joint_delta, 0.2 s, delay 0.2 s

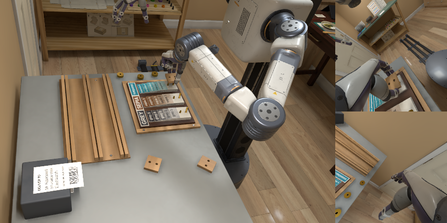R joints 93 41 -79 120 -118 92 -105, 520 -115 192, 0 0 -100, 100 0 0, 96, tips 15 -12 123, 21 106 124, 4 106 125, -13 107 122, -28 104 102. L joints 61 49 -66 125 90 -67 -23, 385 79 67, -1 0 -100, 3 100 0, 45, tips 15 -16 124, 24 -76 125, 7 -76 125, -10 -42 56, -22 -42 51. Torso joints 637. Camera 799 936 731, -33 -67 -67, -94 29 17

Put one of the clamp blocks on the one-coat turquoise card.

L476517506507491536477485t501479496i499511498m500511497r500500500l501501501
